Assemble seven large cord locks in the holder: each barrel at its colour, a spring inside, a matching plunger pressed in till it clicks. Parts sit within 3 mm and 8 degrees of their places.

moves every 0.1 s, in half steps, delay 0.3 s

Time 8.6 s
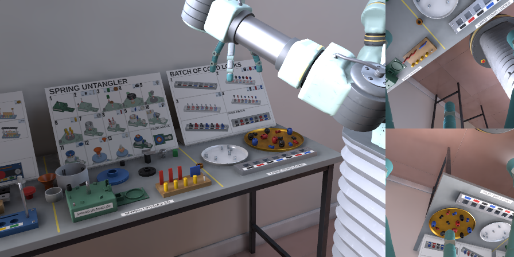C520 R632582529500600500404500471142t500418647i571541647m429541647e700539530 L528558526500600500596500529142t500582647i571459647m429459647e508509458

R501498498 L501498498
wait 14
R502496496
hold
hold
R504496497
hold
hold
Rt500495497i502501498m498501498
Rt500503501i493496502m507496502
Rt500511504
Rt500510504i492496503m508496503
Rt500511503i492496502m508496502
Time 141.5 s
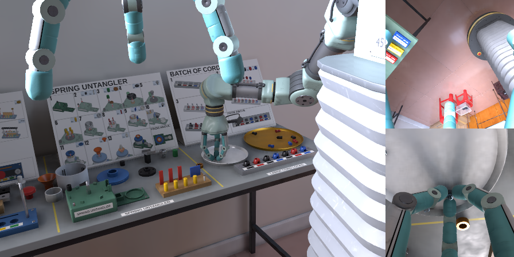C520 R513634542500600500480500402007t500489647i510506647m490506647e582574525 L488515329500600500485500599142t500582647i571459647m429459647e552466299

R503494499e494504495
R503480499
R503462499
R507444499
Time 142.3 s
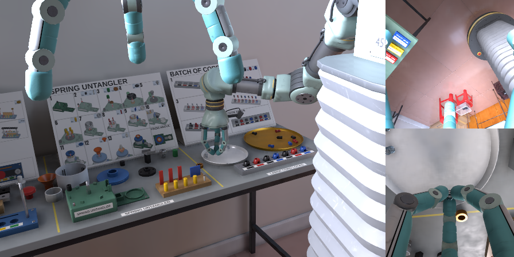C520 R514629542500600500480500402005t500489647i509505647m490505647e583572527 L488515329500600500485500599142t500582647i571459647m429459647e552466299

R625490481500492500500e617498497
R635496479498492499500e627498487
R637498480498492499500e628496476
R635498479498490499500e624494465
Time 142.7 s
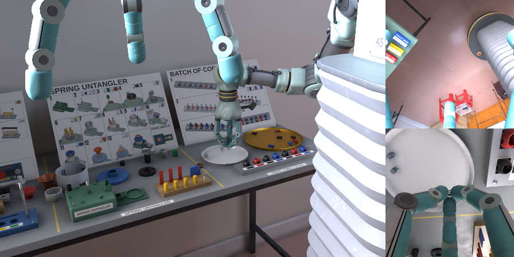C520 R527622540500600501483501401005t500489647i509505647m490505647e594570530 L488515329500600500485500599142t500582647i571459647m429459647e552466299

R626498480500490500500e616492459
R602498483e592492463
R574498490501496498500e563494471
R540498495e532496485
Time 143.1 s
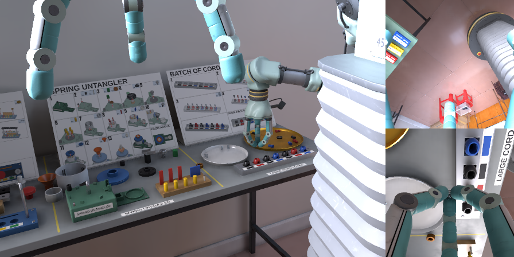C520 R551621537500600500488500401005t500489647i509505647m490505647e618569526 L489515329500600500485500599142t500582647i571459647m429459647e552466299

hold
hold
hold
R502498501
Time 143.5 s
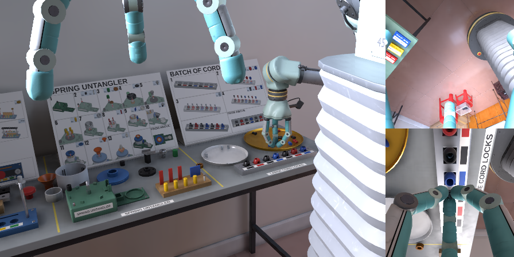C520 R563621535500600500491500400005t500489647i509505647m490505647e631568520 L489515328500600500485500599142t500582647i571459647m429459647e552466299

hold
hold
hold
R502498501
hold
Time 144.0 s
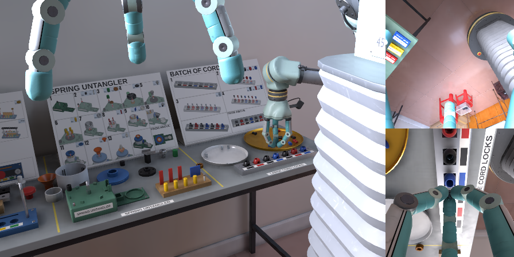C520 R563621535500600500491500400005t500489647i509505647m490505647e632568520 L488515329500600500485500599142t500582647i571459647m429459647e552466299

hold
R503508499
R503518499
R503524499
R503522499
R502518501
R503516499
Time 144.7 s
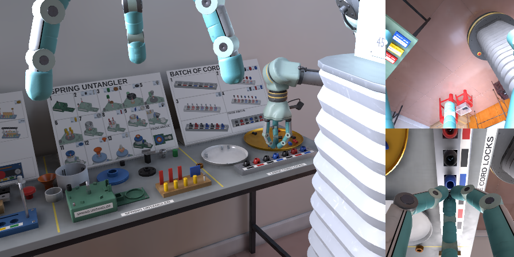C520 R563623535500600500491500400005t500489647i509505647m490505647e631569519 L489515329500600500485500599142t500582647i571459647m429459647e552466299

R500512500
R501508498
R502504501
hold
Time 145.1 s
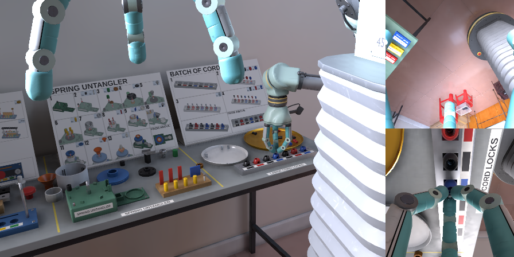C520 R563627536500600500491500400005t500489647i509505647m490505647e631571517 L489515329500600500485500599142t500582647i571459647m429459647e552466299

hold
hold
Ri499499499m502499499
Rt500501500i499500500m501500500
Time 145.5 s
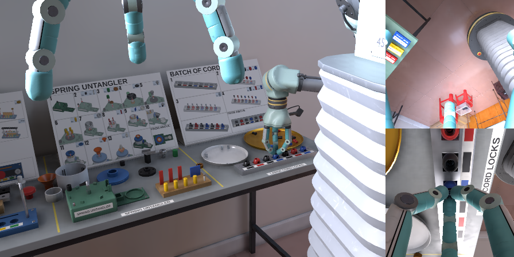C520 R563628536500600500491500400005t500489647i509505647m490505647e631572516 L489515328500600500485500599142t500582647i571459647m429459647e552466299

Rt500499500i501500500m499500500
R503500499t500498500i502501500m498501500
Rt500497500i503502500m498501500
Rm498501500
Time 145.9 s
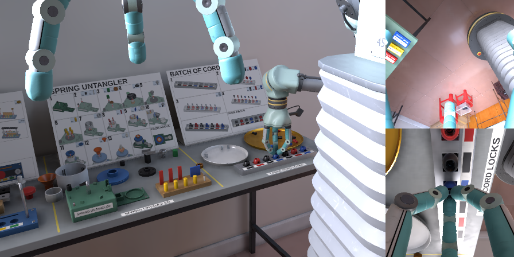C520 R563628536500600500491500400006t500489647i509505647m490505647e631572516 L489515328500600500485500599142t500582647i571459647m429459647e552466299

Rm499501500
hold
R500496500
R500484500e498498504
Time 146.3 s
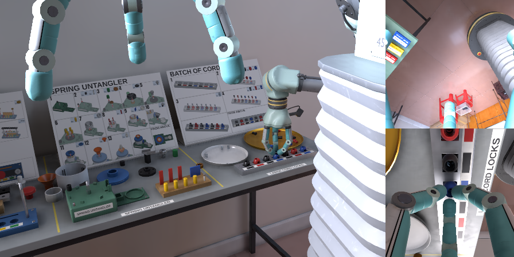C520 R563628535500600500491500400010t500486647i511506646m488506647e631572516 L489515329500600500485500599142t500582647i571459647m429459647e552466299

R499472502
R488464510499504502500
R472464520499512502500t500500499m501500499
R444474537500524500500
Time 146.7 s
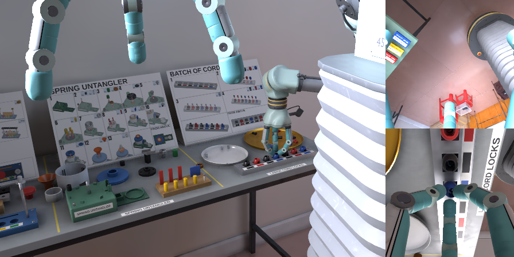C520 R563628535500600500491500400012t500486647i512507647m487507647e631572516 L489515329500600500485500599142t500582647i571459647m429459647e552466299

R420486554500534500500e414496552
R403494566500542500500e394500548
R397498570500546500500e387500540
R396496571500546500500t500501500e382494536
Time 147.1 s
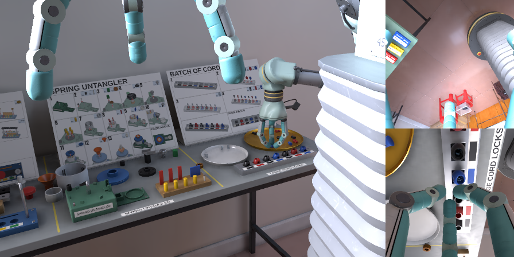C520 R559622539500600500484500401011t500486647i512507647m488507646e627569522 L489515328500600500485500599142t500582647i571459647m429459647e552466299

R397496570502546501500e381492528
R400494567502544501500e382490522
R406494563502542501500e386486515
R426494551502532501500
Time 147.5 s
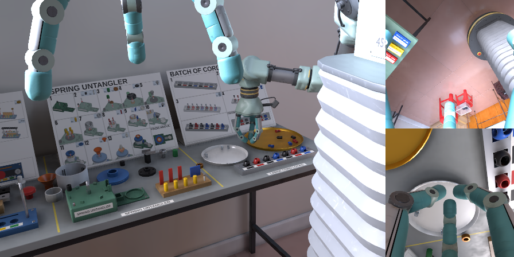C520 R543622549500600500462500407011t500486646i512507647m489507646e608569530 L488515329500600500485500599142t500582647i571459647m429459647e552466299

R449494535502522501500
R474496516501512503500
hold
hold
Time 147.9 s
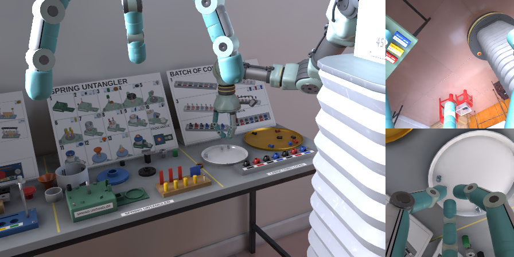C520 R524622562501600500437500422011t500487646i512507647m489507646e588566533 L488515329500600500485500599142t500582647i571459647m429459647e552466299

hold
hold
hold
hold
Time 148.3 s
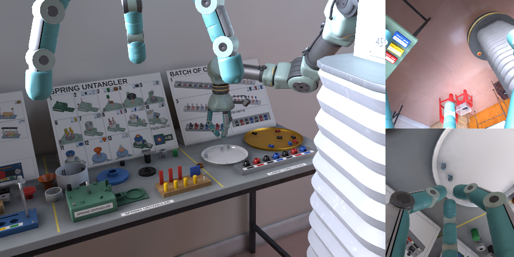C520 R520622564500600500433500426011t500487646i512507647m489507646e584565534 L489515329500600500485500599142t500582647i571459647m429459647e552466299

R501496498
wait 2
R502512496t500498500i502501500m498501500
R504530497
R504542495501500498500i501501500
R504540497
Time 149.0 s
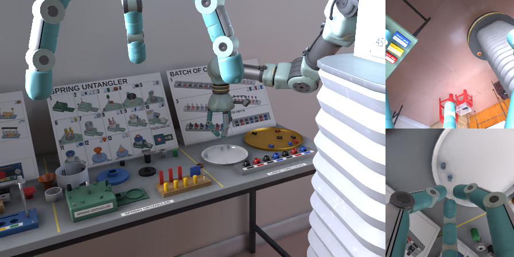C520 R520622564500600500433500425011t500487646i512507647m489507646e584565534 L488515329500600500485500599142t500582647i571459647m429459647e552466299

R502534496
R504530497
R504522497
R503514499
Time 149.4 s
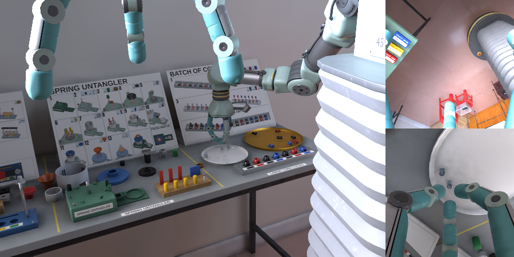C520 R520628564500600500433500426014t500485646i513508647m487508646e583567532 L488515329500600500485500599142t500582647i571459647m429459647e552466299

R503506499
hold
hold
hold
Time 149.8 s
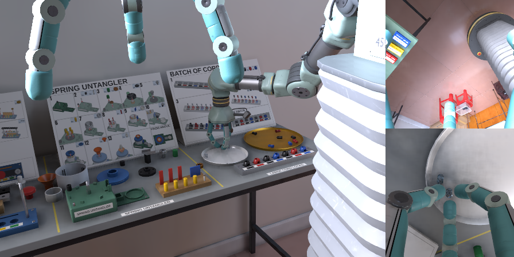C520 R520633564501600500433500425015t500485646i513508647m487508646e582569530 L488515329500600500485500599142t500582647i571459647m429459647e552466299

Rt500504500i496498500m503498500
Ri496497500m504498500
Rt500504500i495497500m504498500
Rt500505500i495497500m504498500
Ri495497499m504498500
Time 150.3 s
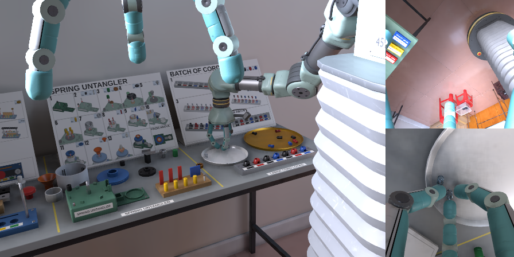C520 R520634564500600500433501426013t500486646i513508647m487508646e582569530 L488515329500600500485500599142t500582647i571459647m429459647e552466299

Rt500501499i497498498m502499499
R501494498
R501482498
R503466499499500502500i498499498
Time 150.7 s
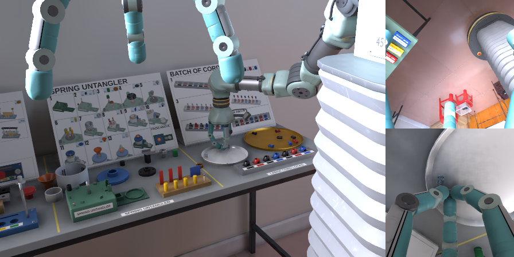C520 R520634564500600500433501425005t500490647i509505648m490506647e582569530 L489515329500600500485500599142t500582647i571459647m429459647e552466299

R506446496499498502500e510492512
R513436491500496500500e518488513
R532442471500486500500e539494510
R552458452500474500500e566500506
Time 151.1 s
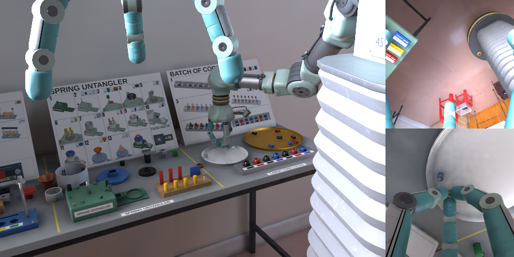C520 R520631564500600500433500425006t500489646i509505647m490506647e583568531 L488515329500600500485500599142t500582647i571459647m429459647e552466299

R575478430500462500500e589508495
R587490418500454500500e600512487
R593496410500450500500e602510479
R594498408498450499500e601508472
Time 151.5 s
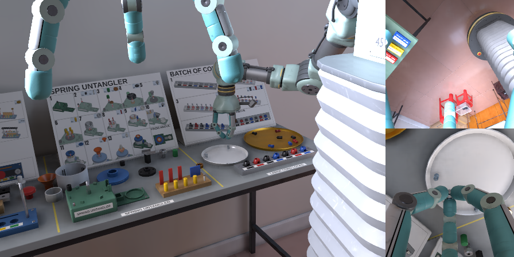C520 R526622559500600500441500419006t500489646i509505646m490506647e590567533 L488515329500600500485500599142t500582647i571459647m429459647e552466299

R593498410498450499500e596506469
R590498417498452499500e590504466
R574498432498462499500e570502470
R552498452498474499500
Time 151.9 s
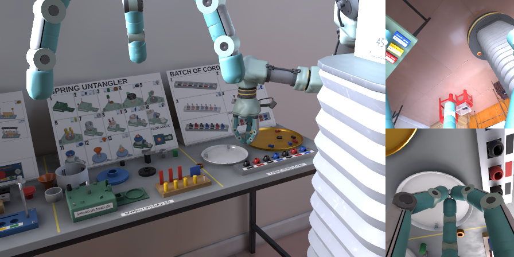C520 R540621545499600501464500407006t500489646i509505646m490506647e609569529 L489515329500600500485500599142t500582647i571459647m429459647e552466299

R528498474500486500500
hold
hold
hold
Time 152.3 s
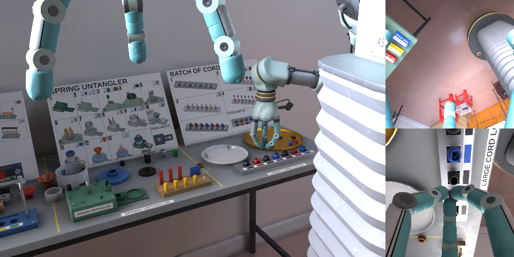C520 R554621532499600500489500401006t500489646i509505646m490506647e623570523 L489515329500600500485500599142t500582647i571459647m429459647e552466299

hold
hold
hold
hold
R502498501
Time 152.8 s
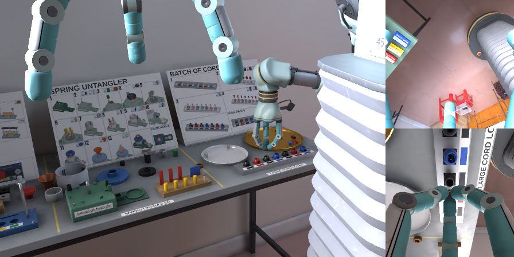C520 R555621531499600500491500400006t500489646i509505646m490506647e624570522 L488515329500600500485500599142t500582647i571459647m429459647e552466299

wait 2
R503508499500498500500
R503518499
R503524499
R503522499500500500500
R503520499
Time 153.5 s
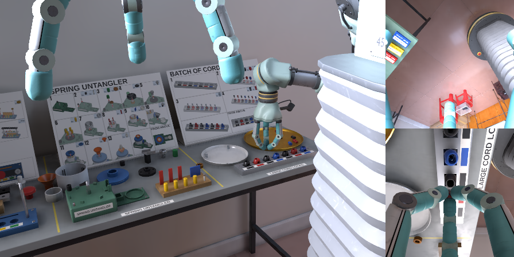C520 R555622532500600500491500400006t500489646i509505646m490506647e624570522 L489515329500600500485500599142t500582647i571459647m429459647e552466299

R503518499
R502512501
R502508501
hold
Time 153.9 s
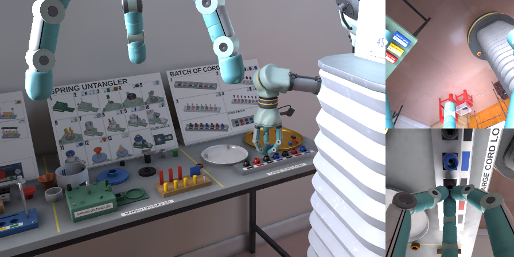C520 R555626531500600500491500400006t500489646i509505646m490506647e624573519 L489515329500600500485500599142t500582647i571459647m429459647e552466299

R503502499
hold
hold
hold
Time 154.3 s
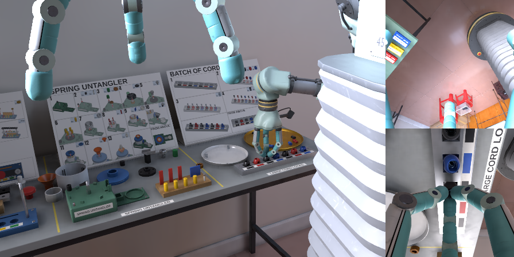C520 R555628532500600500491500400006t500489646i509505646m490506647e624574518 L489515329500600500485500599142t500582647i571459647m429459647e552466299

Ri499500500m501499499
Rt500501500i500501500m501500500
Rt500498500i501501500m499501500
Ri502501500m498501500
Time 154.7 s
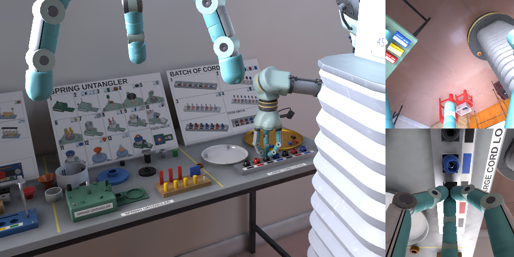C520 R555628532500600500491500400005t500489646i509505646m490506647e624574518 L489515328500600500485500599142t500582647i571459647m429459647e552466299

hold
hold
R502492501e495502502
R503480499e496496509
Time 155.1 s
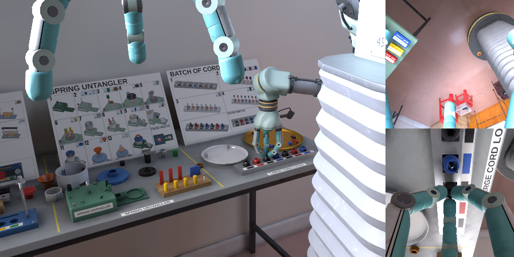C520 R555628532500600500491500400008t500487646i510505646m489506647e624574518 L489515329500600500485500599142t500582647i571459647m429459647e552466299

R506470501500492500500e503486517
R515462505500476500500i501501501e511474523
R528466511500458500500e522472520
R538478514500440500500e529480505
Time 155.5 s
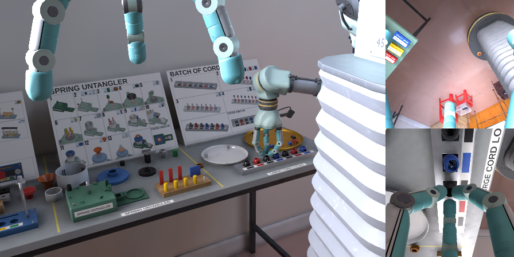C520 R555627532500600500492500400010t500487646i511506646m488507647e624574518 L489515329500600500485500599142t500582647i571459647m429459647e552466299

R539490515500436500500e531488495
R538496514500440500500e527492491
R528498511500456500500
R516498503500474500500
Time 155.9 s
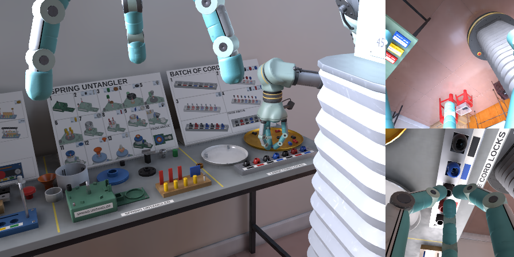C520 R560622533500600500518500402010t500487646i511506647m488507647e628570521 L489515329500600500485500599142t500582647i571459647m429459647e552466299

R506498501
hold
hold
Rt500499500i501501500m499501500
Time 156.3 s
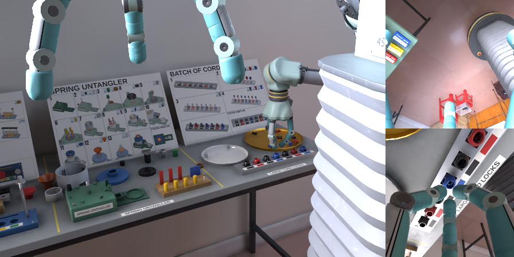C520 R564622535500600500541500409010t500487646i511506647m488507647e632568520 L489515329500600500485500599142t500582647i571459647m429459647e552466299

hold
Rt500499500
Rt500499500
Rt500499500i501500500m499500500
Rt500499500
Rt500499500
Rt500499500i501501500m499501500
Rt500499500
Rt500499500
Rt500499500
Rt500499500i501500500m499500500
Rt500499500
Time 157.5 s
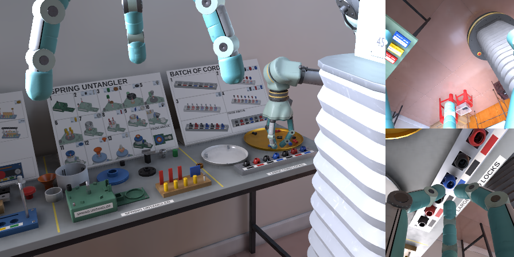C520 R564622535500600500542500409016t500484646i514508647m486508647e632568520 L489515329500600500485500599142t500582647i571459647m429459647e552466299

R503500499t500499500
R503512499t500499500i501501500m499501500
R501524498500502500500t500499500
R501530498t500499500
R501530498t500499500e492524476
R502528496t500499500i501500500m499500500e492524476
R501524498t500499500
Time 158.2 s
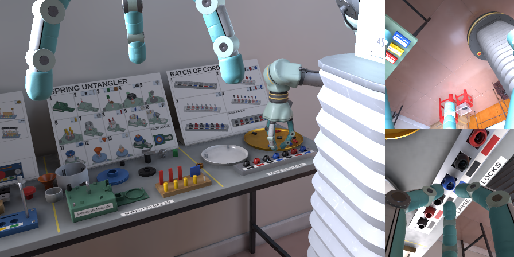C520 R564623535500600500542500409018t500483646i515508647m485509647e632569518 L489515329500600500485500599142t500582647i571459647m429459647e552466299

R503518499t500499500
R502512501t500499500i501501500m499501500
Rt500499500
Rt500499500
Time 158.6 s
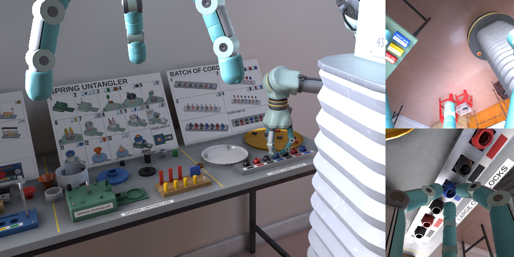C520 R563629535500600500542500409021t500481646i516509647m484509647e631573514 L489515329500600500485500599142t500582647i571459647m429459647e552466299

R503498499t500499500
Rt500499500i501500500m499501500
Rt500499500
Rt500503500i499499500m502499500
R501498503t500503499i495497498m505497498
R500500504t500502500i498499500m502499500
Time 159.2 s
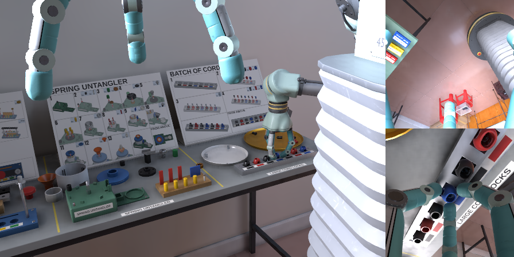C520 R564631535500600500542500409024t500479646i517509647m483510647e630574513 L489515329500600500485500599142t500582647i571459647m429459647e552466299

Rt500502500i497498499m503498499
Rt500502500i497498499m503498499
Rt500500501i501501500m500500501
hold
hold
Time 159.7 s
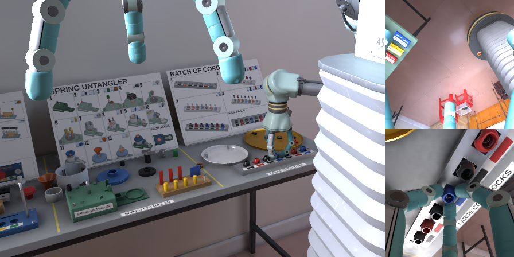C520 R563631535500600500542500409018t500482646i514508646m485509646e630574513 L489515329500600500485500599142t500582647i571459647m429459647e552466299

hold
Rm499500500
hold
hold
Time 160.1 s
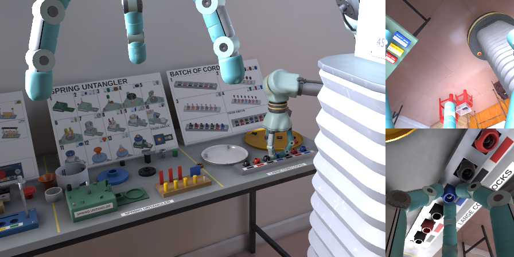C520 R563631535500600500542500409019t500482647i515509646m485509647e630574514 L489515329500600500485500599142t500582647i571459647m429459647e552466299

Rt500500499
hold
hold
hold
hold
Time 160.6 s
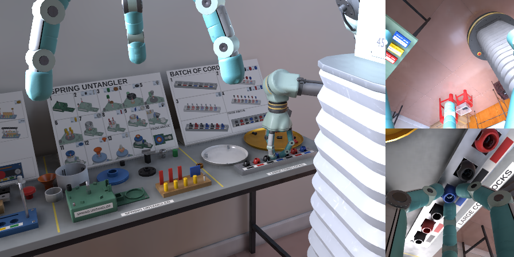C520 R563631535500600500542500409019t500483647i515509646m485509647e630574513 L489515329500600500485500599142t500582647i571459647m429459647e552466299

Rm500500499
hold
Rt500500501
hold
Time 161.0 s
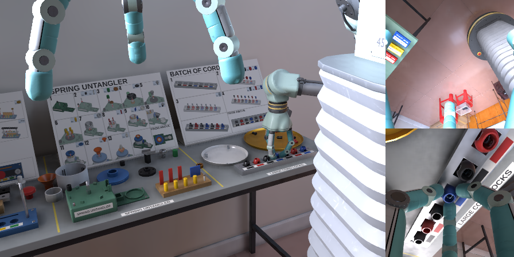C520 R563631535500600500542500409019t500483646i515509646m485509647e630574513 L489515329500600500485500599142t500582647i571459647m429459647e552466299

hold
Rm500500501
hold
hold
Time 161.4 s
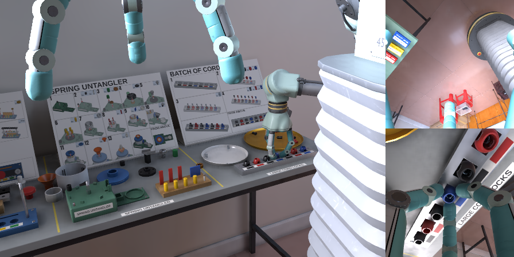C520 R563631535500600500542500409019t500483646i515509646m485509646e630574513 L489515329500600500485500599142t500582647i571459647m429459647e552466299

hold
hold
hold
hold
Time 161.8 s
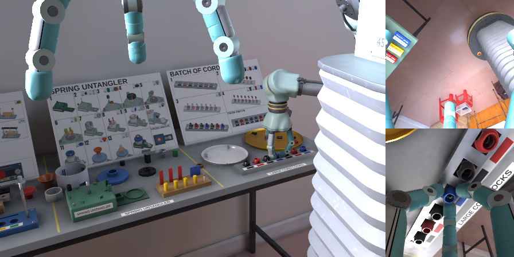C520 R563631535500600500542500409019t500483647i515509646m484509647e630574513 L489515329500600500485500599142t500582647i571459647m429459647e552466299

hold
Rt500500499
hold
Rm501500500
hold
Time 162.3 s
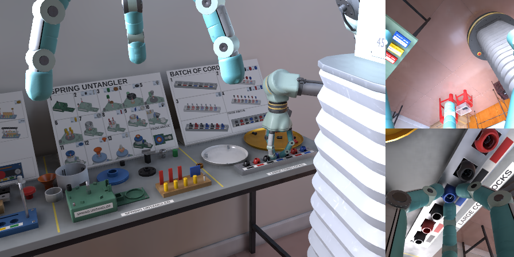C520 R563631535500600500542500409019t500483647i515509646m485509647e630574513 L489515329500600500485500599142t500582647i571459647m429459647e552466299

hold
Rt500500501
hold
hold
hold
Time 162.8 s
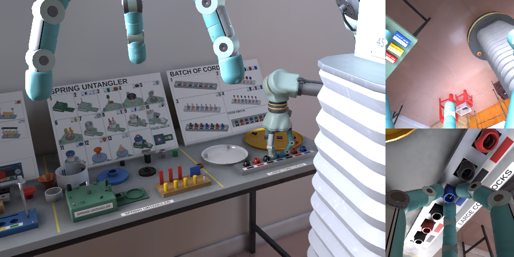C520 R563631535500600500542500409019t500483646i515509646m485509647e630574513 L489515329500600500485500599142t500582647i571459647m429459647e552466299

hold
hold
Rm500500499
hold
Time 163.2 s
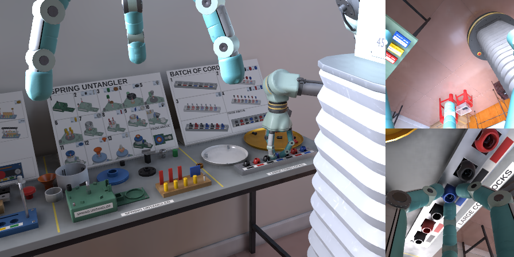C520 R563631535500600500542500409019t500483647i515509646m485509647e630574513 L489515329500600500485500599142t500582647i571459647m429459647e552466299

hold
hold
hold
hold
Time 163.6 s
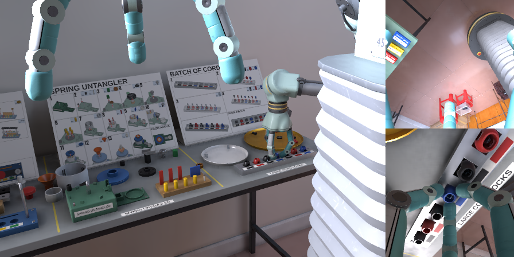C520 R563631535500600500542500409019t500483647i515509646m485509646e630574513 L489515329500600500485500599142t500582647i571459647m429459647e552466299

Rt500499499
hold
Rm500500501
hold
Rt500501501
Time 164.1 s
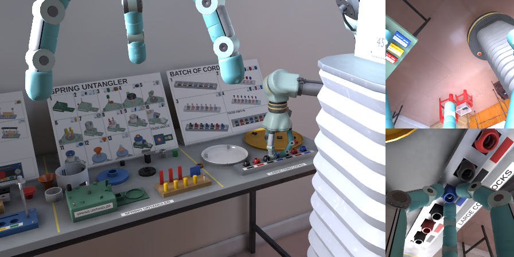C520 R563631535500600500542500409019t500483647i515509646m485509646e630574513 L489515329500600500485500599142t500582647i571459647m429459647e552466299

hold
hold
hold
hold
